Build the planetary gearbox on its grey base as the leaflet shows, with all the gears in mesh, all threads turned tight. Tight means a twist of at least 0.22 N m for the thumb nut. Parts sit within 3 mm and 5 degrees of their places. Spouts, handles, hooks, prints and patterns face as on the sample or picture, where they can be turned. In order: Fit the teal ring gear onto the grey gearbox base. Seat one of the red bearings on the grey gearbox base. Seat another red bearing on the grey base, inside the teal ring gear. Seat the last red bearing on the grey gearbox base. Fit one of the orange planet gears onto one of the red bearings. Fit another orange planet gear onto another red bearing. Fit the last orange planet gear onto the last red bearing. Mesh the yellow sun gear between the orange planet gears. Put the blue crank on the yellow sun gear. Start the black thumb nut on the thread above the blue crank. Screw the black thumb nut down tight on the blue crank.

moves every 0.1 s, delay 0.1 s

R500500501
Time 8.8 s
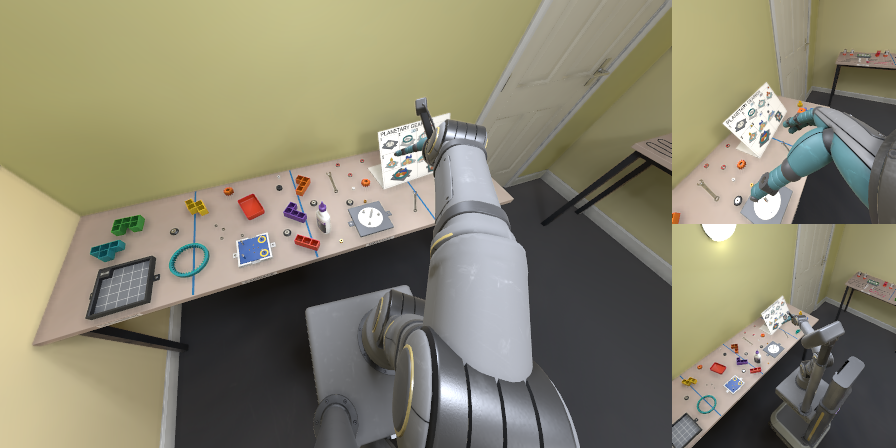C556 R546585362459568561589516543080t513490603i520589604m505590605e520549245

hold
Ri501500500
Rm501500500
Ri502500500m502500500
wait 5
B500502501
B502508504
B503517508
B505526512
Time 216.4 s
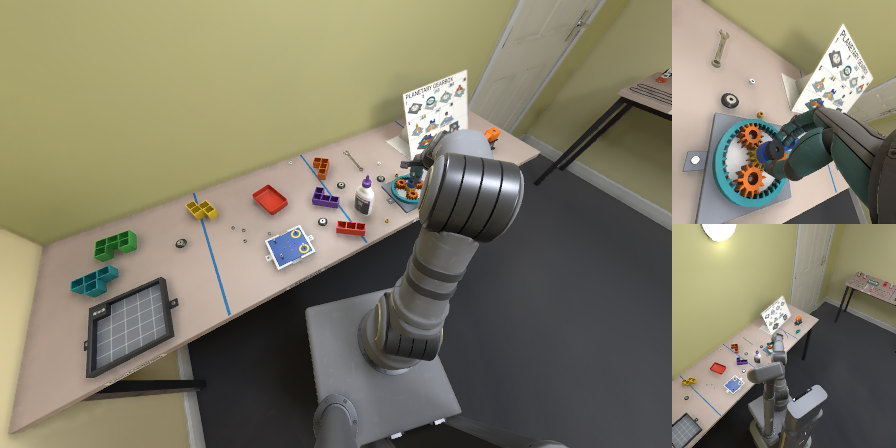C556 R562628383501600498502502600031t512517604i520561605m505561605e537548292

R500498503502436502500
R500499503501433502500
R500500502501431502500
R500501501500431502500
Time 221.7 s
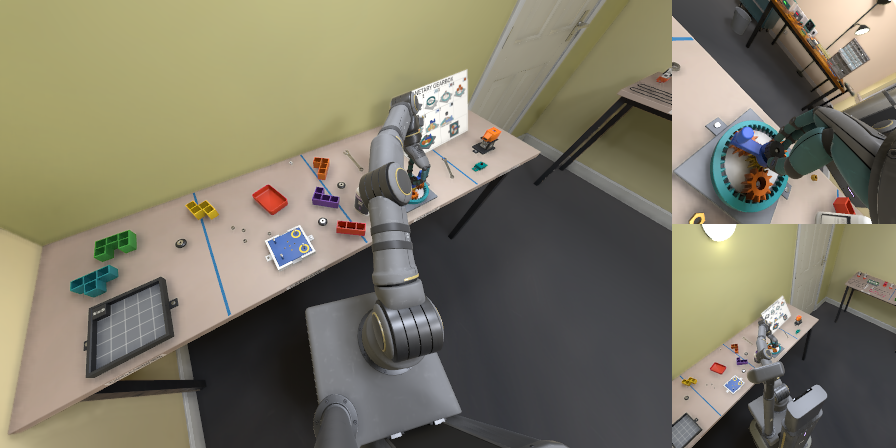C556 R562628383500600501552501414021t511522604i520556605m505555605e524584329

R500497500499463500500t500498500i500502500m500502500
R499497500499448500500t500498500i500502500m500502500
R499497500500437500500t500496500i500504500m500505500
R499498499500432499500t501497500
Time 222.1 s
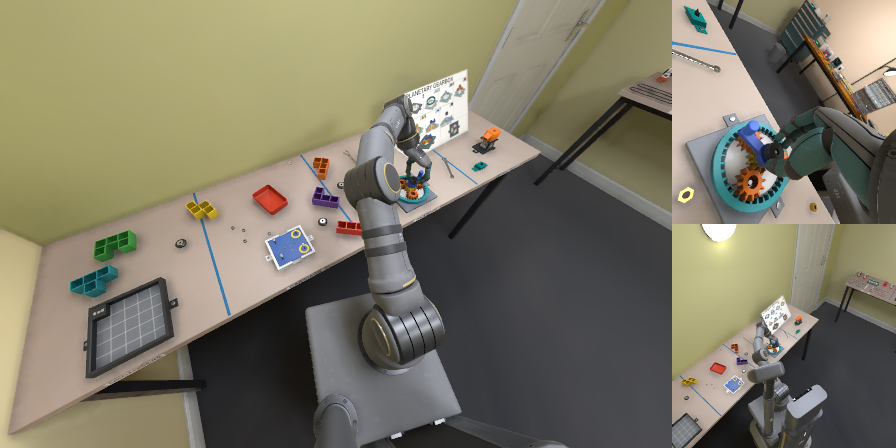C556 R563627384499600501587501450027t511519604i520559606m505558606e512572320

R499499499500431499500
R499500499499430499500
R499501500499431499500
R499501500500431499500
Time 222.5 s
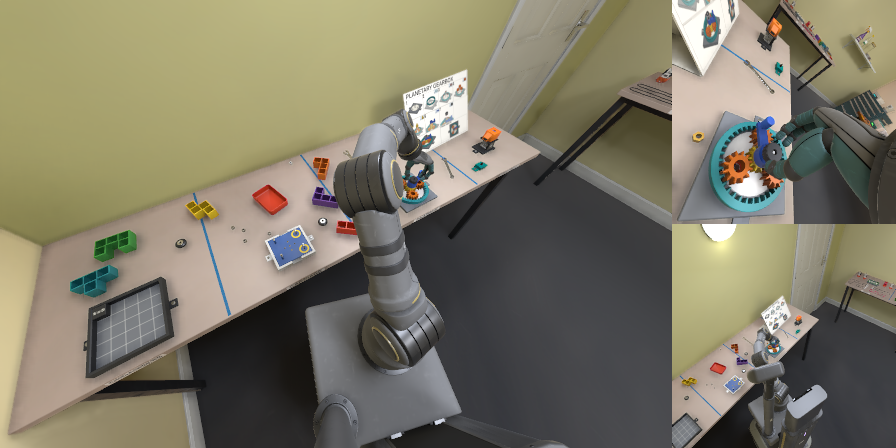C556 R563627383500600500597501525031t512517604i520561606m505561606e512556304

R499501500500434500500
R500500500501438500500
R500499501501443500500
R501498501501447500500
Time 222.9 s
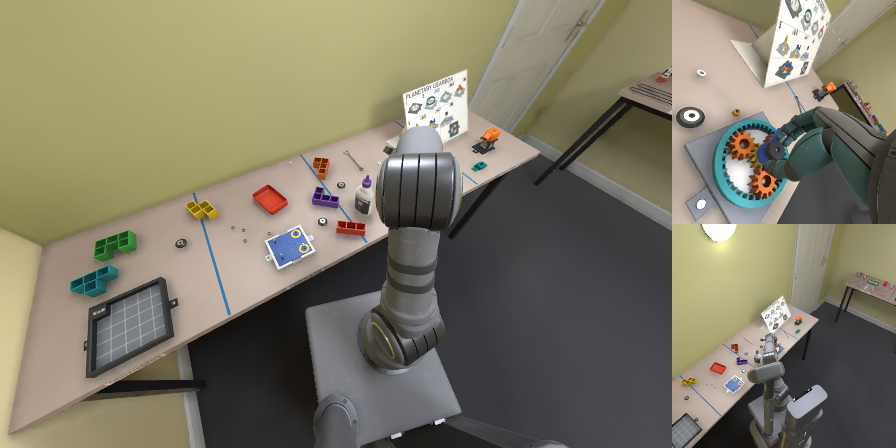C556 R562628383499600499563501578031t512517604i520561606m505562606e522549295

R502497501501449500500
R502497502501448500500
R501497503502445501500
R500498503502440501500
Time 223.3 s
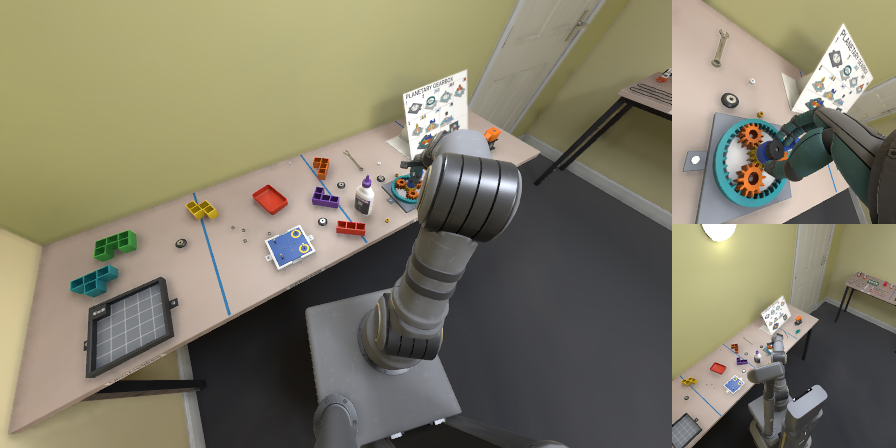C556 R562628383501600498502502600031t512517604i520561606m505562606e536548292

R500498503502436502500
R500499503501432502500
R500500502501431502500
R500501501500431502500
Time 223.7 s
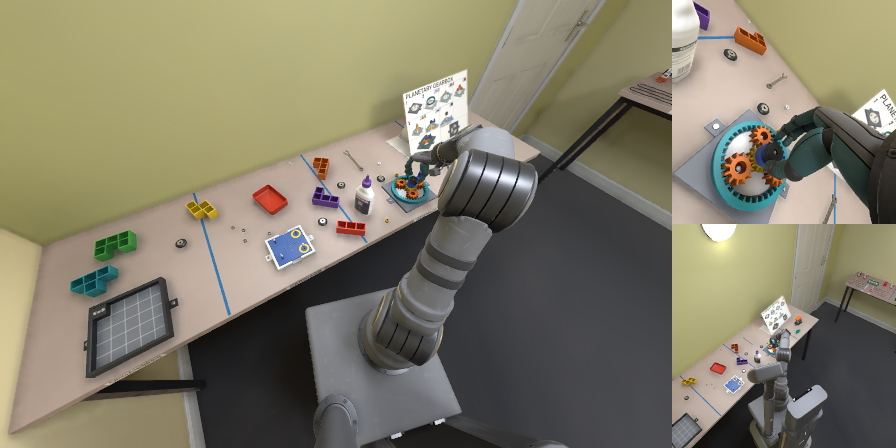C556 R562627384501600500434501575031t512517604i520561606m505562606e547554301

R501502500500431501500
R501502500500431501500
R501503499500431501500
R501502499499443501500
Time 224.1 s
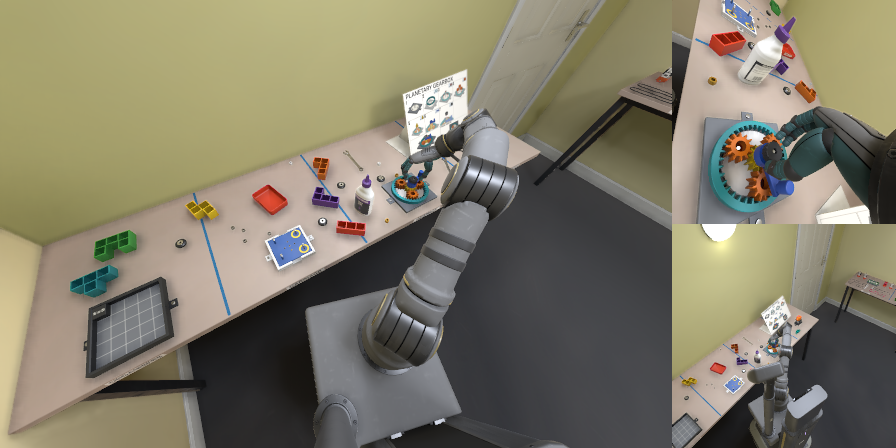C556 R562628384500600501400500507031t512517604i520561606m505562606e555570315

R500501499499464500500
hold
hold
hold
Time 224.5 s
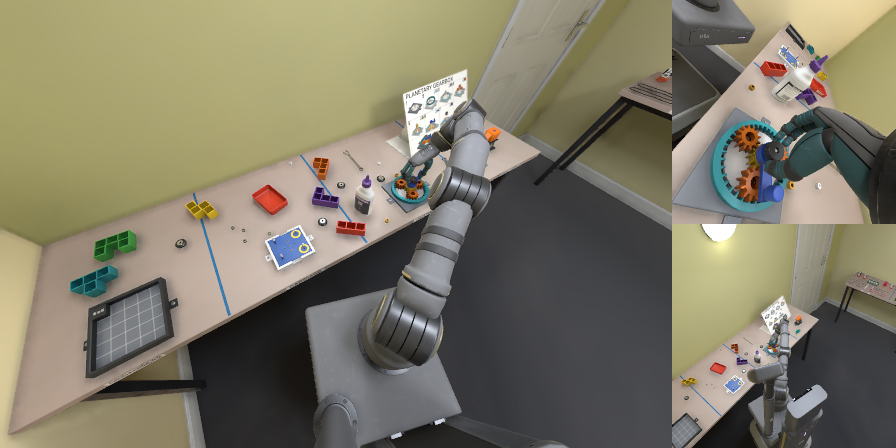C556 R562628384500600500403500476031t512517604i520561606m505562606e556580321

hold
R500500500500501500500t501503501i500497500m501496500
R500500500500503500500t501505501i500494500m501494500
R500500500500506500500t501505500
R500499500500510500500t500506500i500494500m500494500
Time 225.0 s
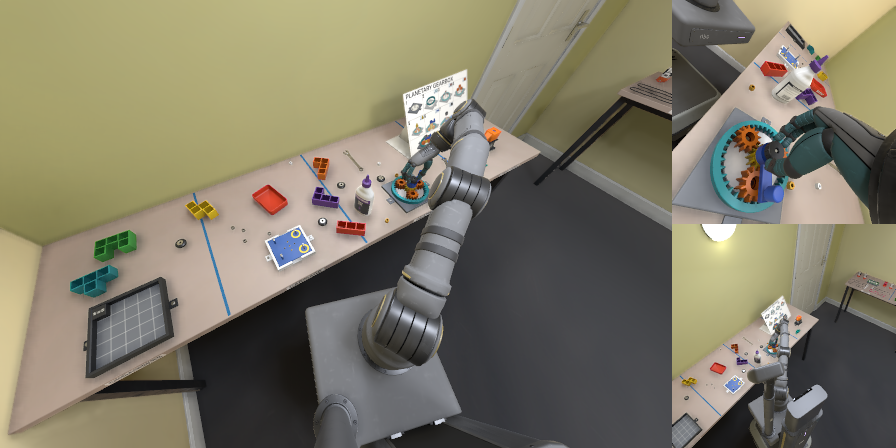C556 R562629384500600500403500477024t513520605i520557606m506557606e556580321

R500499500500520500500t500501500i500494500m500494500
R500499500500532500500t500502499i500498499m500498499
R500500500500546500500t501508498i499496499m499497498
R501500500501557500500t502515496i499495498m499495497
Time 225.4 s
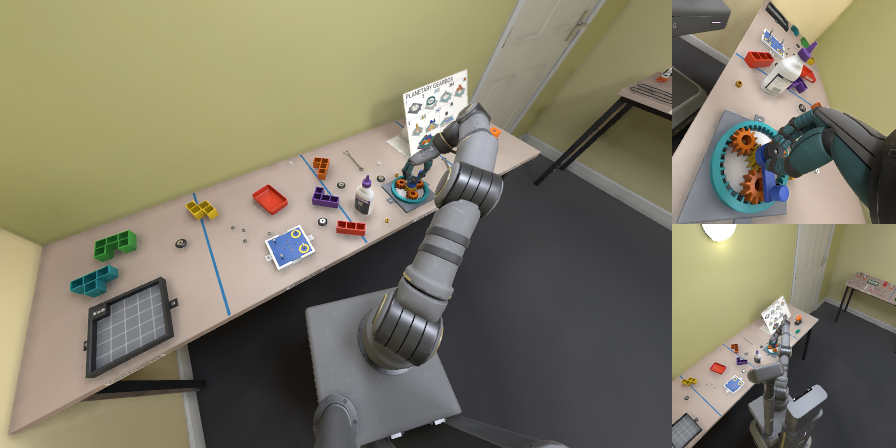C556 R562629384500600500400500509021t512521605i520555606m506554606e556570315

R500499500501563500500t502517495i499492498m499493497
R500499500500566500500
R500499500500566500500t502517495
R500499499500566500500
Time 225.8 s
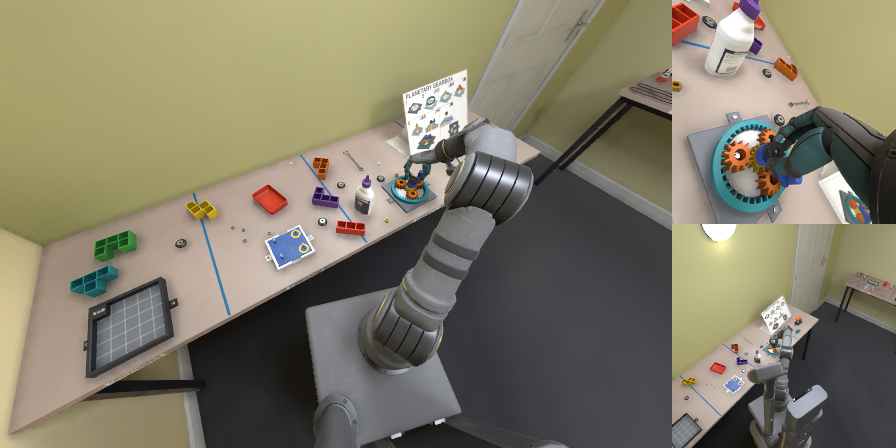C556 R562629384500600500424500565019t512522604i521554606m505553605e551559305

R500499499500566500500
R500499499500565500500t504517496
R500500499501560500500
R500500500501554499500t504515496i498491497m500492497
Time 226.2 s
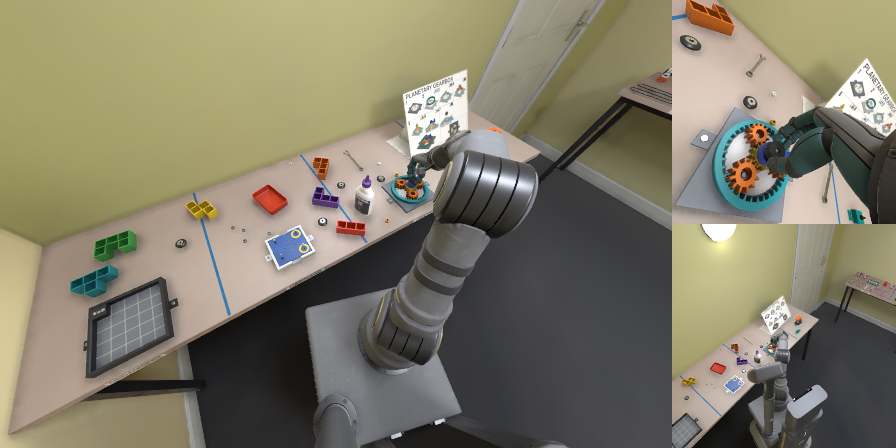C556 R563629383500600499488501599019t511523604i521555606m505555605e541550294

R499500500501550499500
R499500501501548500500
R499500501500548499500e461504511
R499500501500552499500
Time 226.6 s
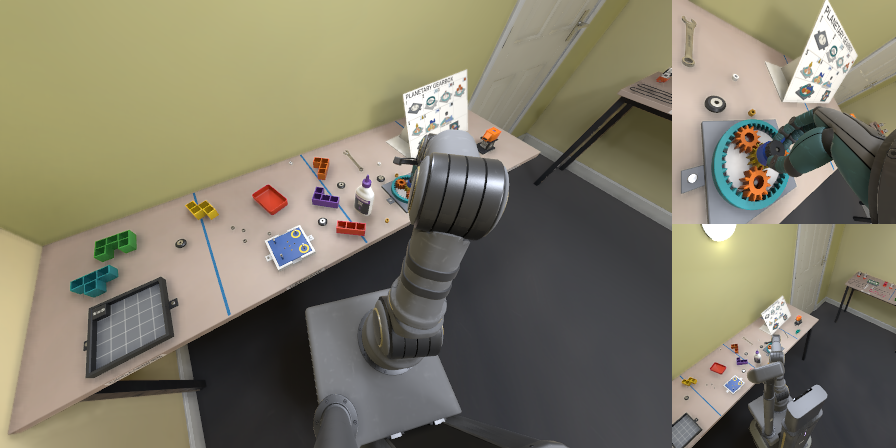C556 R562629383498600500550501587019t512524605i521555606m505555605e528548293

R499499501499557498500
R500498501500563498500
R500498501499565497500
R499498501499567497500
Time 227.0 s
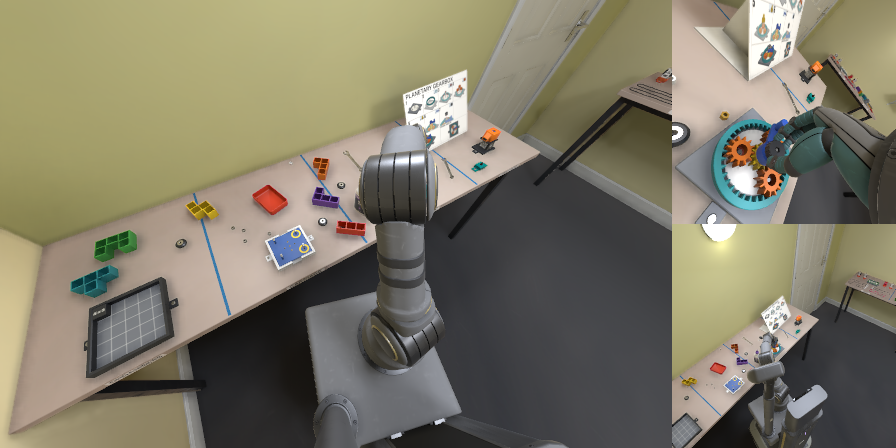C556 R563629383498600501593502537019t513523605i521555605m505554605e514554302

R499499501499567498500
R499499501500567499500
R499499501499566499500m500494498
R499499501499566500500
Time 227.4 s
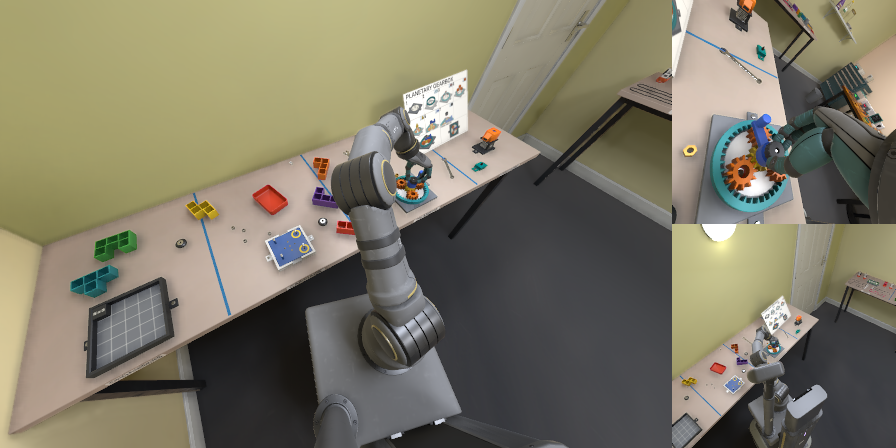C556 R563629383499600501596501473019t512523605i520554605m505554605e509565313

R499500501499566500500
R499500500499555500500
R499500500499535500500
hold
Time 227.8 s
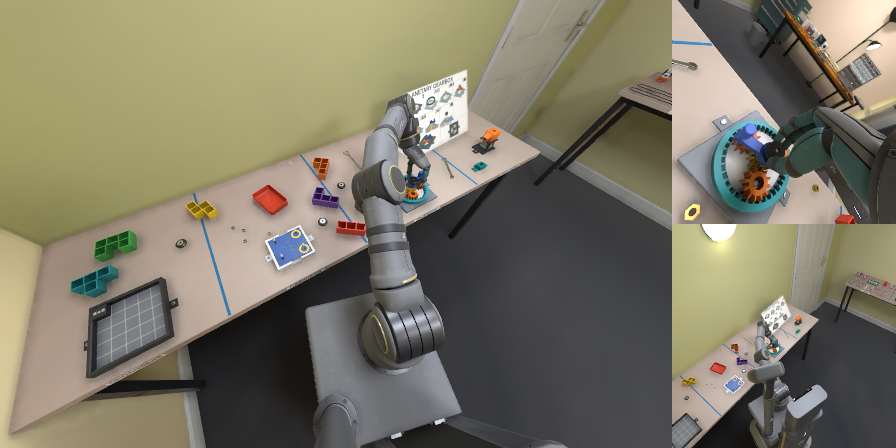C556 R562629383501600501554501416019t511523605i520555605m505555606e522583329

hold
hold
hold
R500499500499498501500t503512497i498493498m500494498
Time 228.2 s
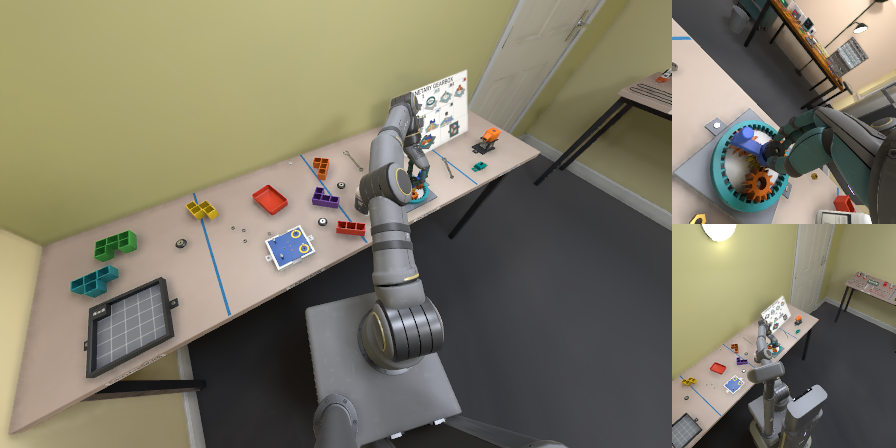C556 R562629383500600501550500413019t512523605i521555605m505554606e524585330

R500499500500495500500t501504499i499497499m500498499
R500498500500489500500t500499500i500501500m500501500
R500498500500480500500t500499500
R500497501500464500500t500498500i500501500m500502500
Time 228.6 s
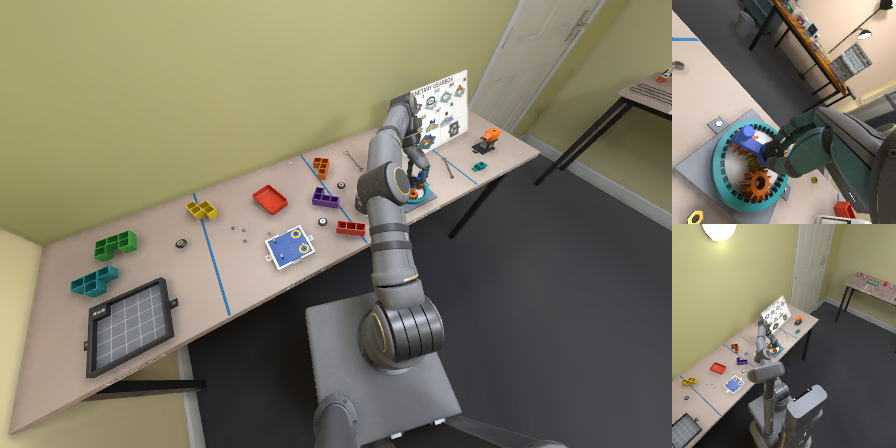C556 R562629383500600500558500419022t512521605i520557606m505556606e521582328

R500497500500448500500t500498500i500502500m500502500
R500497500500437500500t500495500i500505500m500506500
R500498499500432499500t500496500
R500499499500431499500t500498500m500503500
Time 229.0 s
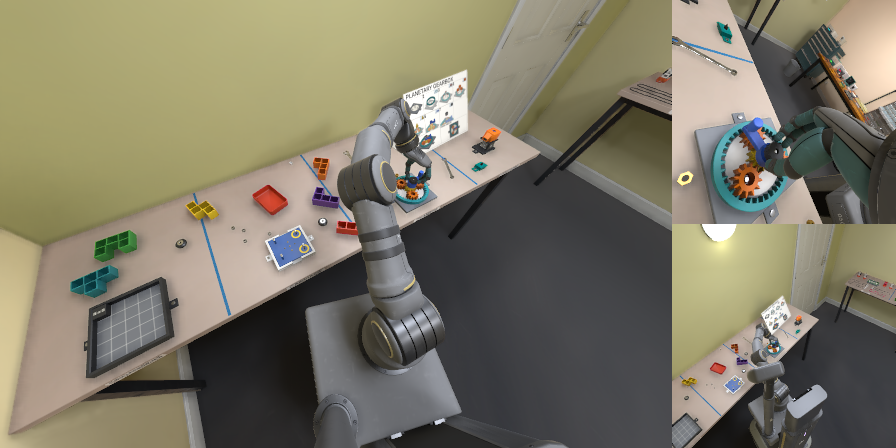C556 R563628384499600501591501459029t512518605i520560606m505560606e512572320

R500500499500431499500i499500500
R499500500500431499500
R499501500500431500500
R499501500500434500500
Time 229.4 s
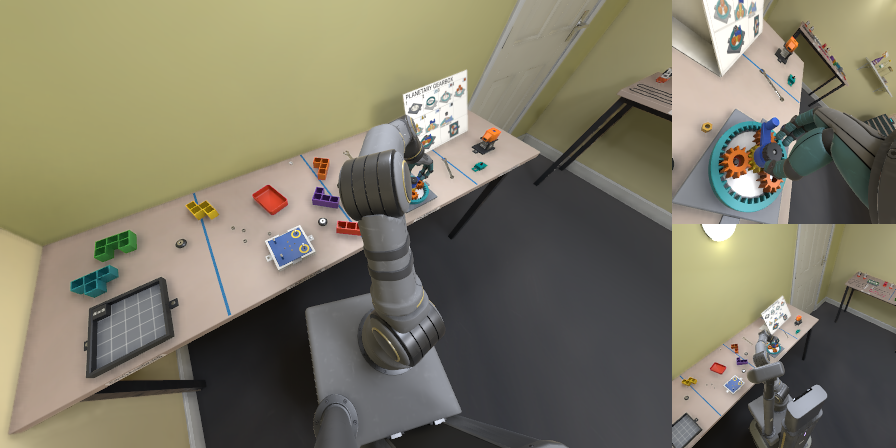C556 R562628383499600500590501543031t512517605i520561606m505562606e515553301

R500500500500438500500
R500499501501443500500
R501497501501447500500
R502497501501449500500
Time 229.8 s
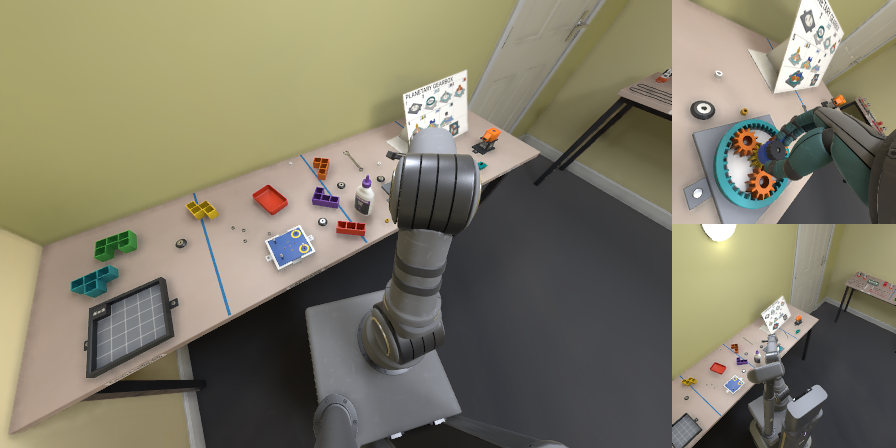C556 R562629383500600498544502590031t512517605i520561606m505562606e529548293

R502497501501448500500
R501497502502445501500
R500498503502440501500
R500498504502436502500
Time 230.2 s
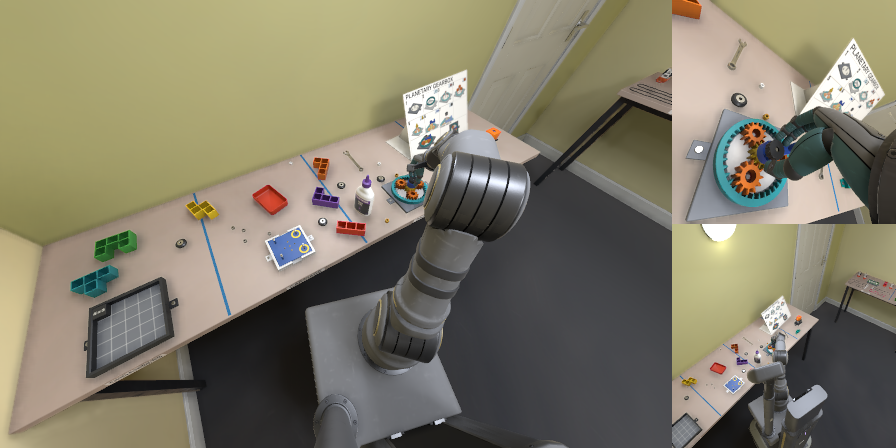C556 R562628383501600498494502600031t512517605i520561606m505562606e536548292

R500499503501433502500
R500499502501431502500
R501500501501431502500
R501502500500431501500
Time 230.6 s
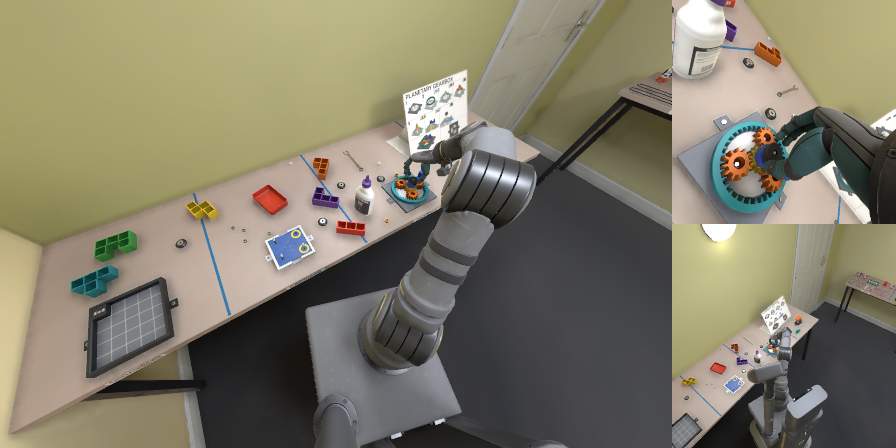C556 R562628384501600500427501569031t512517605i520561606m505562606e547554301

R501503500500431501500
R500503499500431500500
R500502499500443501500
R500501499499464500500
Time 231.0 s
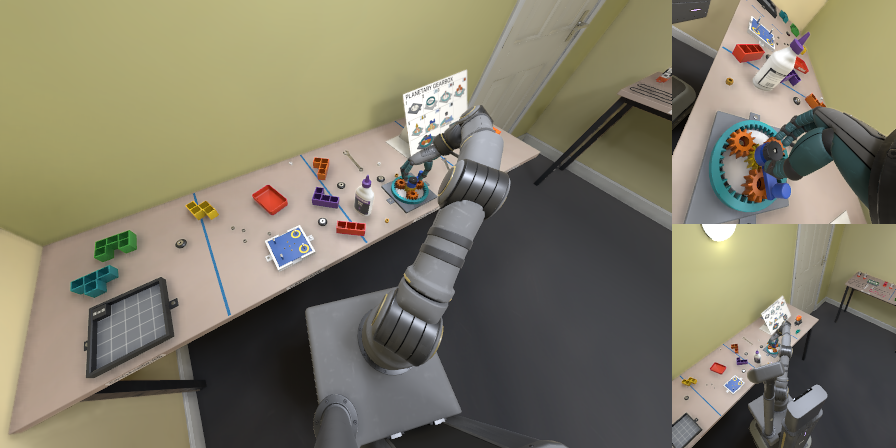C556 R562629384500600501400500490031t512517605i519561606m505562606e556575318

hold
R500499499
R500499500500499500500
hold
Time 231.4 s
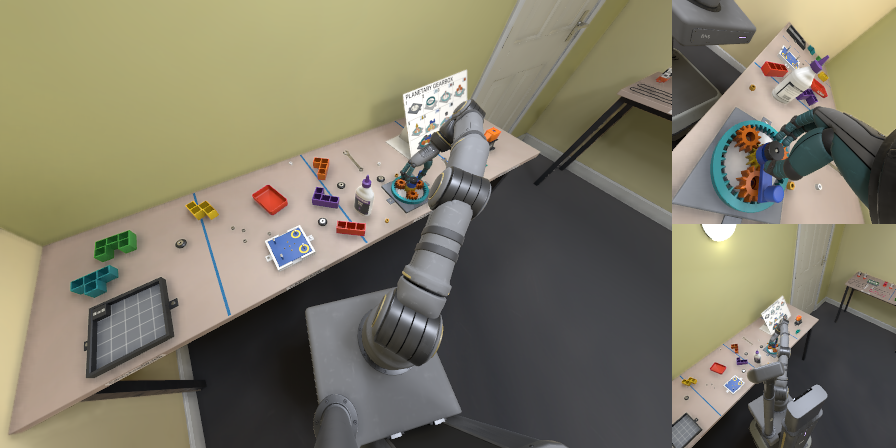C556 R562629384500600500403500476031t512517605i519561606m505562606e556580321

hold
R500500500500501500500t501504500i500496500m500496500
R500500500500503500500t501506500i500494500m500494500
R500499500500505500500t500506500i501494500m500494500
R500499500500510500500t500501500i500494500m500494500
R500499500500520500500i500498499m500494499
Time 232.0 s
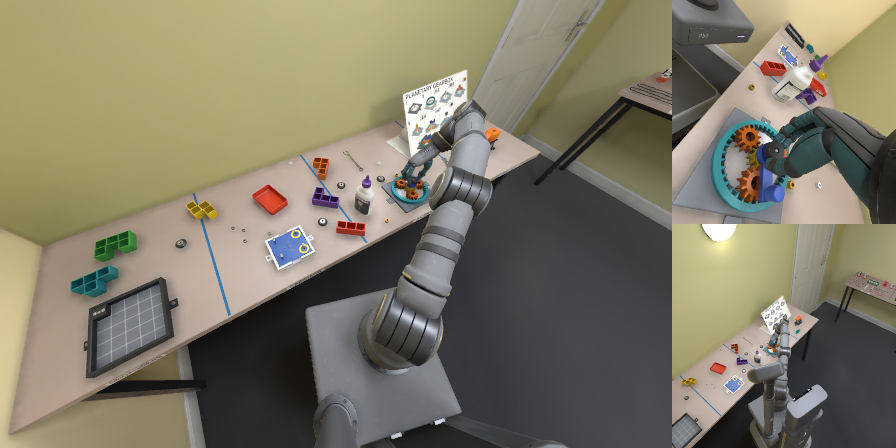C556 R562629384500600500402500479023t513521605i520556606m505556606e556578320

R500500500500532500500t500502499i500497499m500498499
R501500500500546500500t501509498i499495499m500498499e491457469
R501499500500557500500t502515496i499493498m500496497
R500499500500563500500t502518495i499491497m500493497
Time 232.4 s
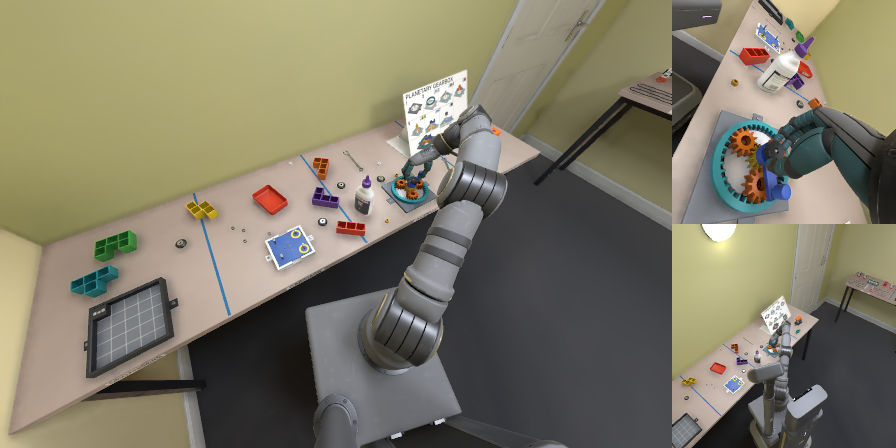C556 R562629384500600500400500508021t512521605i520555606m505554606e556570315

R500499500500566500500
R500499499501566500500m500494498
R500499499501566500500t503516496
R500499499500566500500i498493498
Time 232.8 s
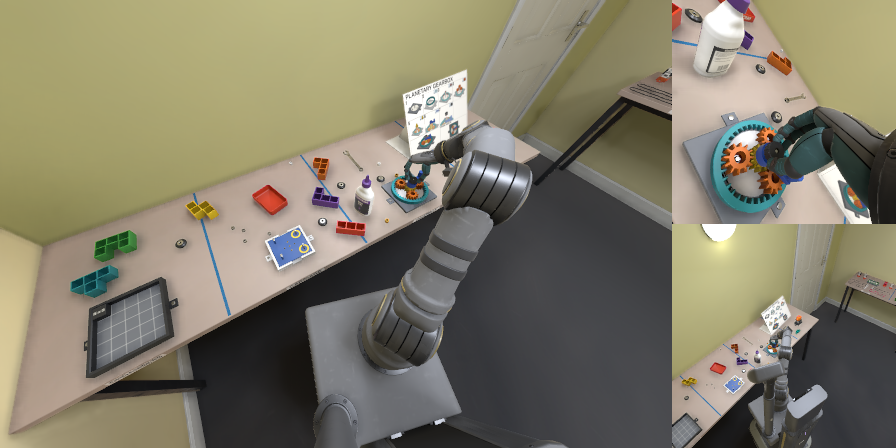C556 R562629384500600500431500572019t511522604i521553605m505553605e548556302

R500500499500565500500
R500500499500561500500t505516495
R500500499501555499500
R499500500501550499500t505515496i498490497m500492497
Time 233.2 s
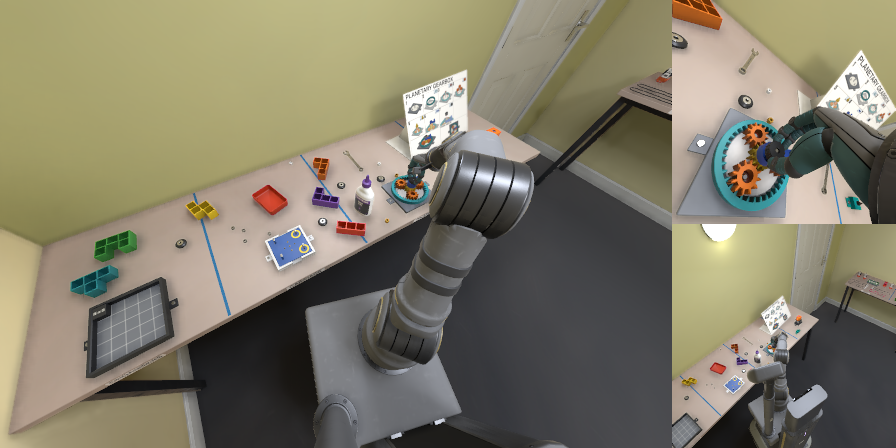C556 R563629383500600499497501600019t511523604i521555605m505555605e538549293

R498500501501548500500
R499500501500548500500
R499500501500551499500
R499499501499557498500
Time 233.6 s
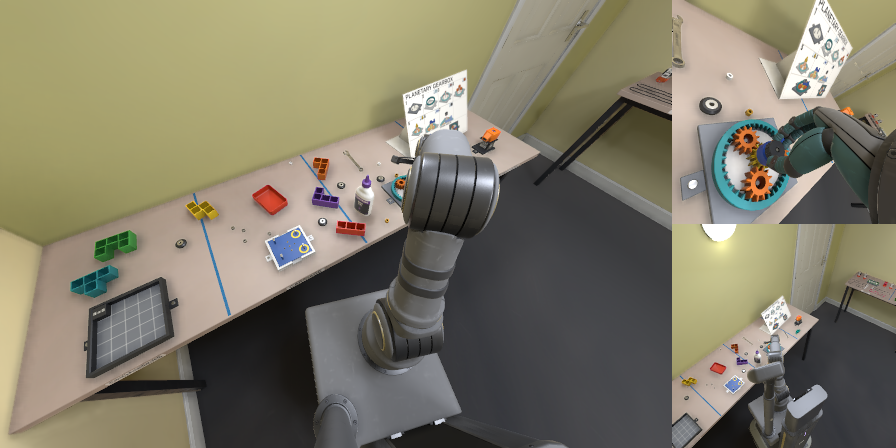C556 R562629383498600500550501586019t513524604i521555606m506555605e528548293

R499499501499562497500
R499498501499565497500
R499498501499566498500
R499499501499567498500
